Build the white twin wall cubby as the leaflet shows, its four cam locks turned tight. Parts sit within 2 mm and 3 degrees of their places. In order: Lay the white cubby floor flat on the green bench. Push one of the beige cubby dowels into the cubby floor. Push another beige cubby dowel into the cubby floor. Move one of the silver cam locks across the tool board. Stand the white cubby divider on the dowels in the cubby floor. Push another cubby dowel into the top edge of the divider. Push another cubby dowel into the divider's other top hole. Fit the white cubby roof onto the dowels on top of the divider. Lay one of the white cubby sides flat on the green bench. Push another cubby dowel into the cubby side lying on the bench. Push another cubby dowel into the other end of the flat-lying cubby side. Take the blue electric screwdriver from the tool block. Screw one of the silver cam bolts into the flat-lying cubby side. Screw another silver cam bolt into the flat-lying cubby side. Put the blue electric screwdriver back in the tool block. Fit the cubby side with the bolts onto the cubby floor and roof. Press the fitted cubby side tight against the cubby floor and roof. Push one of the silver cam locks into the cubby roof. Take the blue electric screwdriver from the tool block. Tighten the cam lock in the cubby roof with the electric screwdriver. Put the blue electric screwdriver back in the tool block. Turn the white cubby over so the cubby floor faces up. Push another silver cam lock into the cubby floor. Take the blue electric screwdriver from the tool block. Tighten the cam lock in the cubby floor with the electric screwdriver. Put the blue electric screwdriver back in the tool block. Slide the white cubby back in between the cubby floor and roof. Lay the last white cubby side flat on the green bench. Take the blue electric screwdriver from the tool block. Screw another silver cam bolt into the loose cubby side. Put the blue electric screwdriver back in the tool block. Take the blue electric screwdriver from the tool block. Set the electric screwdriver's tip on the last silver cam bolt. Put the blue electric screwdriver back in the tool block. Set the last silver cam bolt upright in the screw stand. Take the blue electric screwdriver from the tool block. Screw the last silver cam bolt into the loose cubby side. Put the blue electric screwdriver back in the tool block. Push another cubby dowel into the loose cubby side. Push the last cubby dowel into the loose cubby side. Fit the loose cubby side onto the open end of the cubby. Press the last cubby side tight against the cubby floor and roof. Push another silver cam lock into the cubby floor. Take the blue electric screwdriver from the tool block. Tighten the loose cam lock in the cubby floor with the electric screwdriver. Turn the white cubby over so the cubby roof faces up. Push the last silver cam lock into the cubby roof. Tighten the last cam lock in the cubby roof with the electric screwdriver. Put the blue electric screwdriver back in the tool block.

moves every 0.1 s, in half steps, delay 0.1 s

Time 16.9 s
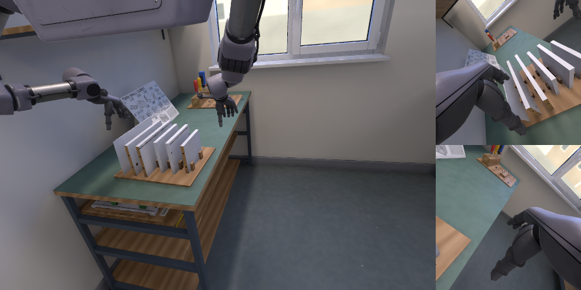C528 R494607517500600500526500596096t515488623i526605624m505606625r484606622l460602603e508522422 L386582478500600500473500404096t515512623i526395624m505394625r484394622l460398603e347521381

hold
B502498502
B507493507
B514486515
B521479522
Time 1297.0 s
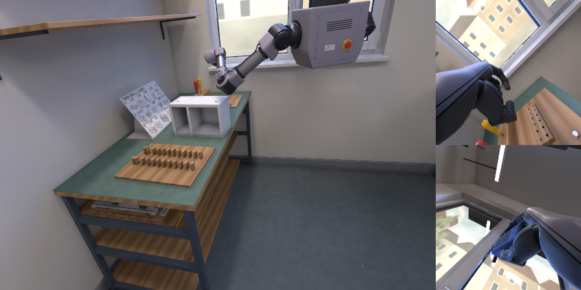C528 R666461699486483597481404480036t515522624i523572625m505573624r487573621l467569609e668572660 L496584690504588547465545418012t516473608i523434610m505456575r489460566l473463560e502580575

hold
hold
hold
hold
L509536504488504502500
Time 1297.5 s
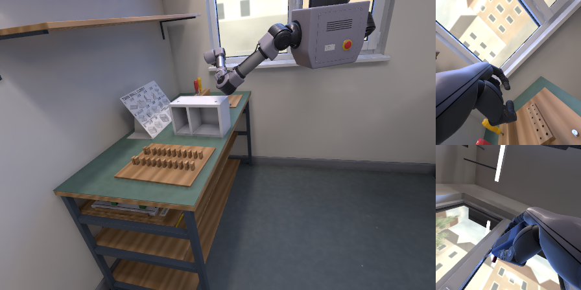C528 R666461699486483597481404480036t515522624i523572625m505573624r487573621l467569609e668572660 L496584690504588547465545418012t516473608i523434610m505456575r489460566l473463560e502580574

L518570508474508505500
L526586511470510505500
L524582510470510505500
L522586509467510506500
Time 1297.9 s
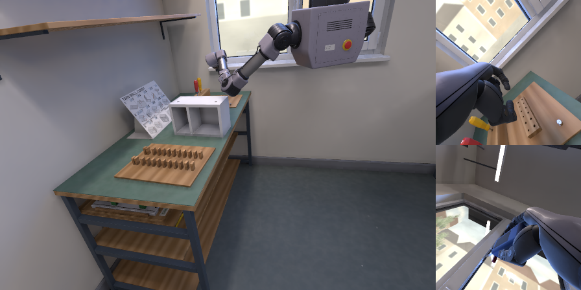C528 R666461699486483598481404480036t515522624i523572625m505573624r487573621l467569609e668572660 L500598691504595531459530414012t516473608i523434610m505456575r489460566l473463560e512588586

L522584509469510507500
L522586509472508506500
L518588508474508506500
L515588506479508504500
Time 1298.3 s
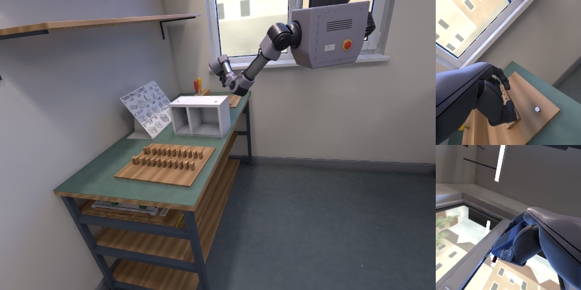C528 R666461699486483598481404480036t515522624i523572625m505573624r487573621l467569609e668572660 L504617692502600510452509413012t516473608i523434610m505456575r489460566l473463560e524592598

L511586505485506505500
L506582502492502503500
L502572501
L500552500
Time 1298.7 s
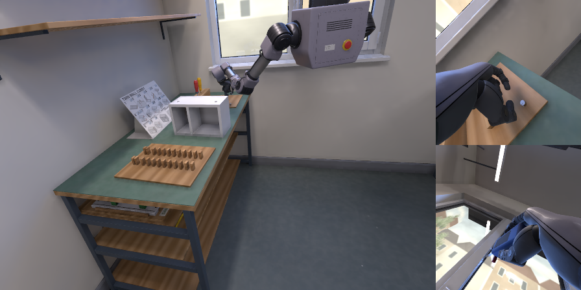C528 R666461699486483598481404480036t515522624i523572625m505573624r487573621l467569609e668572660 L506636692500600500449500414012t516473608i523434610m505456575r489460566l473463560e530593603

L500528500
L499512502
L499504502
hold
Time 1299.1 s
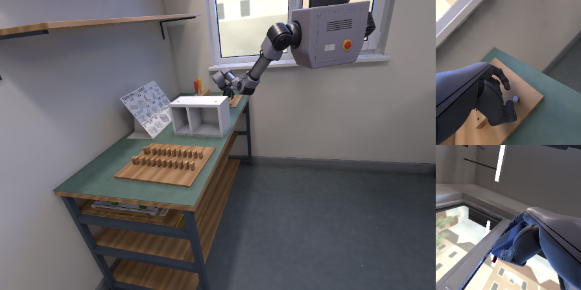C528 R666461699486483598481404480036t515522624i523572625m505573624r487573621l467569609e668572660 L506641692500600500449500414012t516473608i523434610m505456575r489460566l473463560e530594603

hold
hold
Rr500495499
hold
hold
L498500499
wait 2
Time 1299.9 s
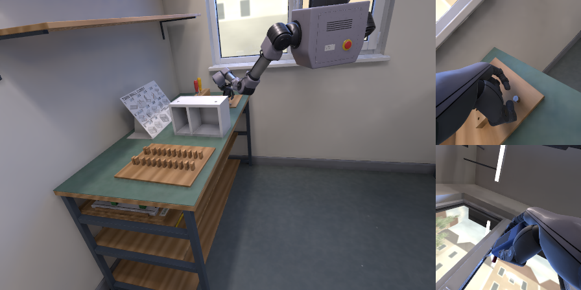C528 R666461699486483598481404480036t515522624i523572625m505573624r487573621l467569609e668572660 L506641692500600500449500414012t516473608i523434610m505456575r489460566l473463560e530594603

hold
L502514501
L503530503
L505532504
L503526503
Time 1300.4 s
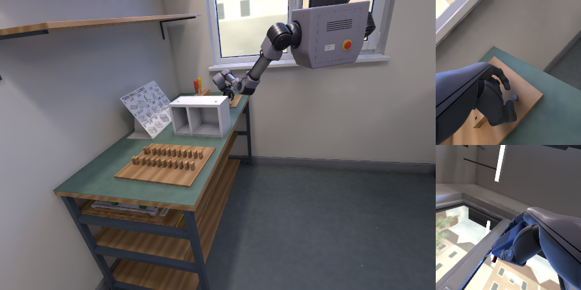C528 R666461699486483598481404480036t515522624i523572625m505573624r487573621l467569609e668572660 L506645693500600500449500414012t516473608i523434610m505456575r489460566l473463560e531594604

L499522502
L500518500
L500510500
hold
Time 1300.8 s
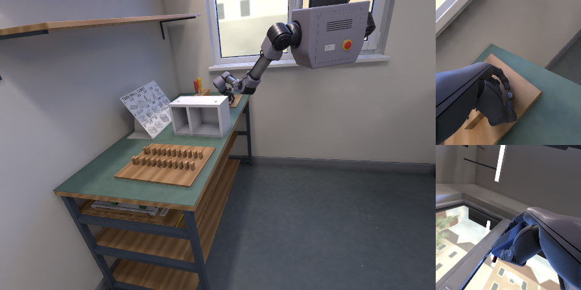C528 R666461699486483598481404480036t515522624i523572625m505573624r487573621l467569609e668572660 L507650693500600500449500414012t516473608i523434610m505456575r489460566l473463560e532594604

hold
hold
Lt500497500i500503500
Lt500495500i500505500
hold
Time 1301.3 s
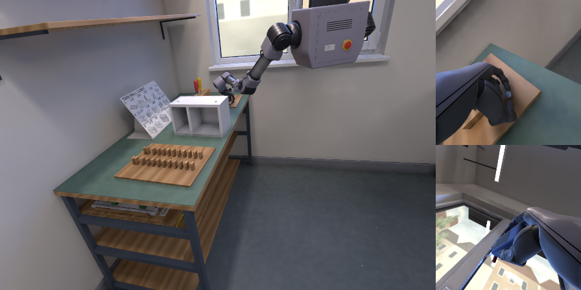C528 R666461699486483598481404480036t515522624i523572625m505573624r487573621l467569609e668572660 L506650693500600500449500414009t516471608i522436610m505456575r489460566l473463560e532594604

Li500505500
Li500505500
Lt500499500i500505500
Lt500500501i500501500
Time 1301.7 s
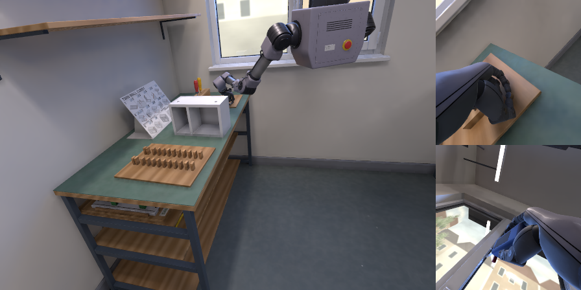C528 R666461699486483598481404480036t515522624i523572625m505573624r487573621l467569609e668572660 L506650693500600500449500414004t516468608i522442610m505456575r489460566l473463560e532594604

Lt500499499i500501499m500500499r500500499l500500499
Lt501497498i500503498m500500497r500500497l500500497
hold
Lt501496499i500505498m500500497r500500497
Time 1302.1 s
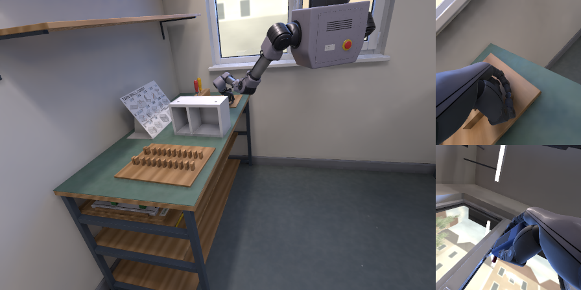C528 R666461699486483598481404480036t515522624i523572625m505573624r487573621l467569609e668572660 L506650693500600500449500414003t516468608i522443609m505456572r489460564l473462558e532594604

Lt500496499m500500497r500500497l500500498
Lm500500497r500500497l500500498
Lm500500497r500500497l500500498
Lt501496499m500500497r500500497l500500498
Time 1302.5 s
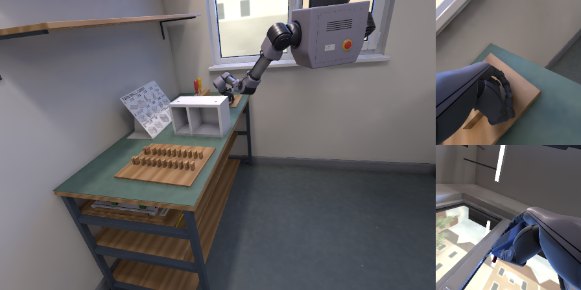C528 R666461699486483598481404480036t515522624i523572625m505573624r487573621l467569609e668572660 L506650693500600500449500414002t515467608i522443609m505456569r489460561l473463555e532594604

hold
Lm500500497r500499498l500499498
L502496501
Rt505540484m500491497r500495499 L502488501
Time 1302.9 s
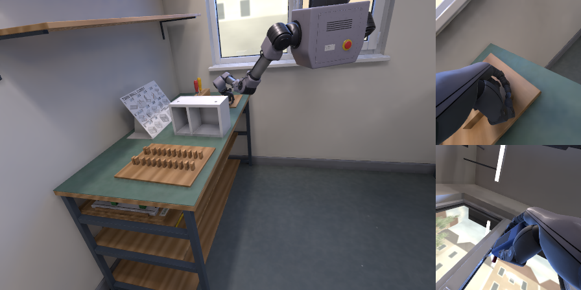C528 R666461699486483598481404480036t515522624i523572625m505573624r487573621l467569609e668572660 L507650693500600500449500414002t515467608i522443609m505456565r488459558l473462553e532594604

L500484500m500499499r500498499l500499499
L497482501
L499478502
L501470503
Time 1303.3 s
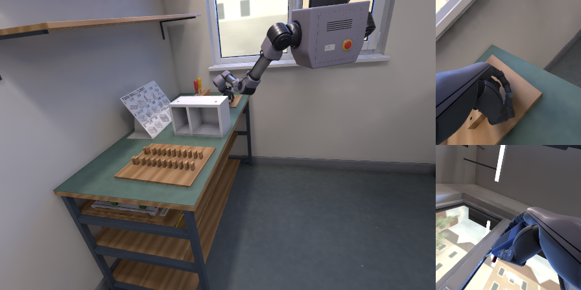C528 R666461699486483597481404480036t516522624i523572625m505573624r487573621l467569609e668572660 L506646693500600500449500414002t515467608i522443609m505455564r488457557l472461552e531594604

L500472500
L500480500
L500490500
hold
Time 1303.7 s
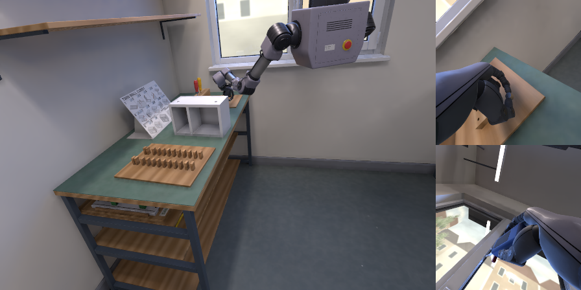C528 R666461699486483598481404480036t516522624i523572625m505573624r487573621l467569609e668572660 L506641693500600500449500414002t515467608i522443609m505455564r488457557l472461552e531594603

hold
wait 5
B498498500
B494493500
B487484500
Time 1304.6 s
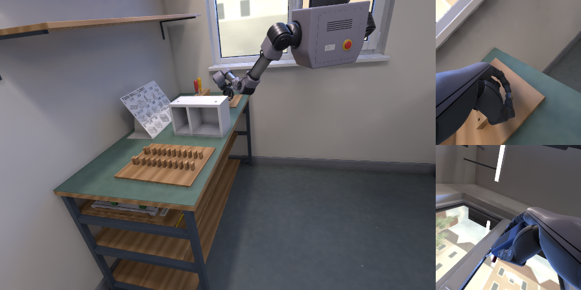C528 R667461698486483597481404480036t516522624i523572625m505573624r487573621l467569609e670572660 L507641692500600500449500414002t515467608i522443609m505455564r488457557l472461552e532594602

B479476500
B473468499
B468462499
Rt503540484 B463456499
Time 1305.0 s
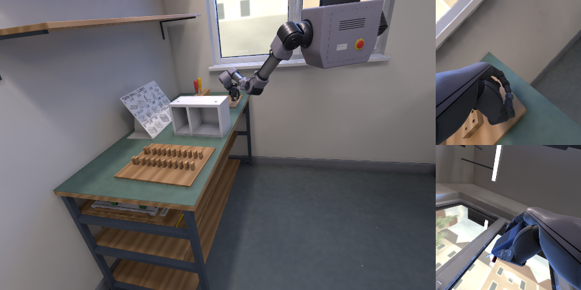C528 R682461690486483598481404480036t516522624i523572625m505573624r487573621l467569609e685572652 L522641685500600500449500414002t515467608i522443609m505455564r488457557l472461552e547594595

Lt502496498i500503499 B460453499
B457449499
L502500501 B455447499
B456448499
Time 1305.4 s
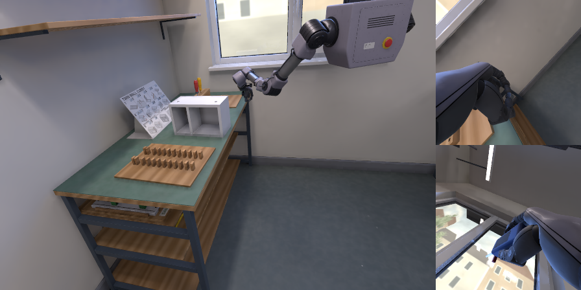C528 R708461677486483598480404480036t515522624i523572625m505573624r487573621l467569609e710572638 L548641672500600500449500414002t515467608i522443610m505455564r488457557l472461552e572594582

B458451499
B461453499
B463456499
B468463499
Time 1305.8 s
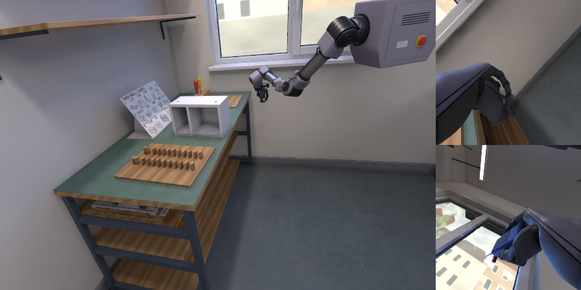C528 R732461664486483598480404481036t515522624i523572625m505573624r487573621l467569609e734572626 L572641659500600500449500414002t516467608i522443610m505455564r488457557l472461552e596594569

B474470500
B481477500
B487484500
B494493499
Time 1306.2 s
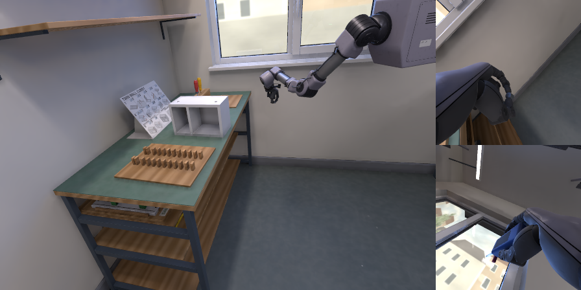C528 R744461657486483598480404481036t515522624i523572625m505573624r487573621l467569609e746572619 L585641653500600500449500414002t516467608i522443610m505455564r488457557l472461552e608594563

hold
hold
hold
hold
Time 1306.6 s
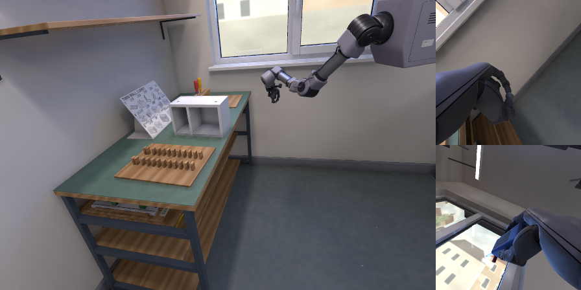C528 R744461657487483598480404481036t515522624i523572625m505573624r487573621l467569609e746572619 L585641653500600500448500414002t516467608i522443610m505455564r488457557l472461552e608594563

hold
hold
hold
hold
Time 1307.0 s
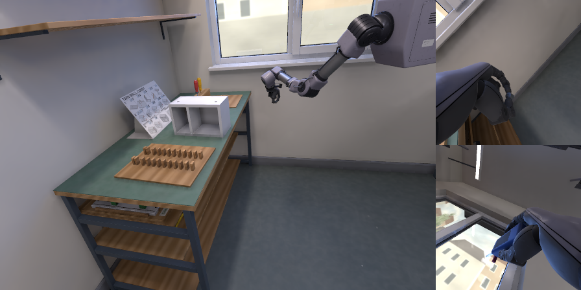C528 R744461657487483598480404481036t515522624i523572625m505573624r487573621l467569609e746572619 L585641653500600500448500414002t516467608i522443610m505455564r488457557l472461552e608594563

L482488486500484500500
L464478472500470500500
L454474464500464500500
L455474466500462500500
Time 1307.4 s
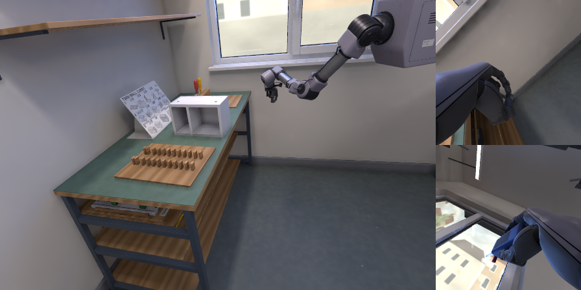C528 R744461657487483598480404481036t515522624i523572625m505573624r487573621l467569609e746572619 L579638648500600500464500407002t516467608i522443610m505455564r488457557l472461552e605596555

L455472466500462500500
L455474466502462501500
L454474466501462503500
L457474467500464500500
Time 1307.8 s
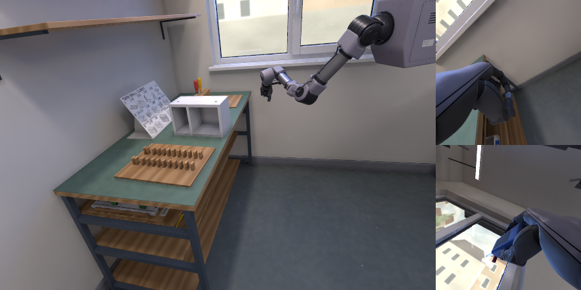C528 R744461657487483598480404481036t515522624i523572625m505573624r487573621l467569609e746572619 L569632640499600501492500400002t516467608i522443610m505455564r488457557l472461552e599596544

L457474467500464500500
L457474467500464500500
L457474467500464500500
L457474469499464502500
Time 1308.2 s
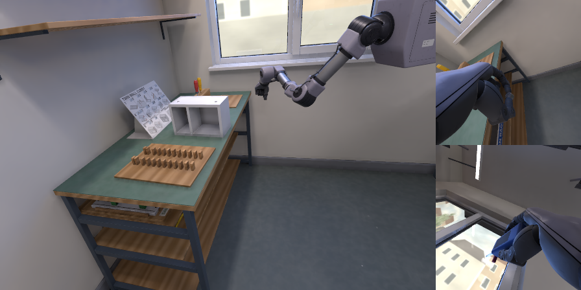C528 R744461657487483598480404481036t515522624i523572625m505573624r487573621l467569609e746572619 L560626633499600500519500402002t516467608i522443610m505455564r488457557l472461552e593594535

L455472468499462502500
L455474466500462500500t501497499i500504497
L455474466500462500500
L455472466499464502500
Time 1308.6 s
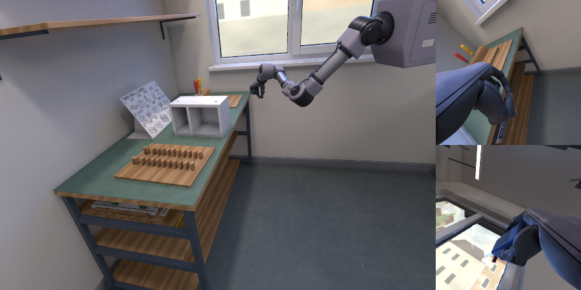C528 R744461657487483598480404481036t515522624i523572625m505573624r487573621l467569609e746572619 L550620626499600500546501411002t516467608i522443609m505455564r488457557l472461552e588590529

L457472467499464502500
L457474467500464500500
L455474466500462500500
L455474466500462500500
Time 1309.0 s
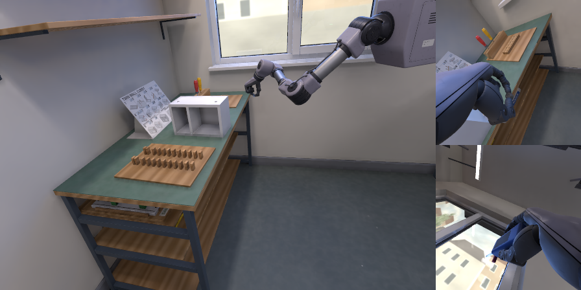C528 R744461657487483598480404481036t515522624i523572625m505573624r487573621l467569609e746572619 L541614618498600499568501427002t516467608i522443609m505455564r488457557l472461552e582585524

L457472467499462502500
L457472467499464502500
L455474466500464500500
L454474466500462500500
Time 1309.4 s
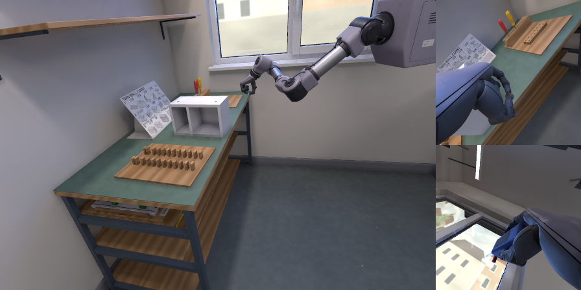C528 R744461657487483598480404481036t515522624i523572625m505573624r487573621l467569609e746572619 L532609611498600499585501448002t516467608i522443609m505455564r488457557l472461552e577579521

Rt505540484r500495500 L455474466499462502500
L459474468499464502500
L457474467500464500500
Rr500494499 L455472466500464500500
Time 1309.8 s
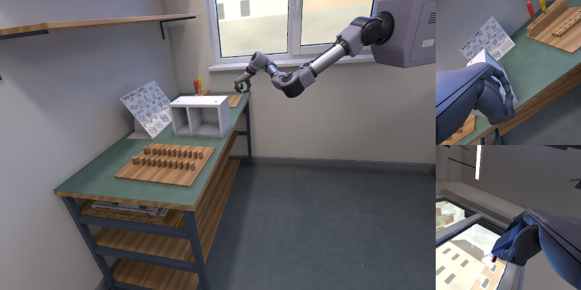C528 R744461657487483598480404481036t515522624i523572625m505573624r487573622l467569609e746572619 L522603604498600499597502474002t516467608i522443609m505455564r488457557l472461552e574574521

L457472467499464502500
L457474467499464502500
L457474467499464502500
L455474466499462502500
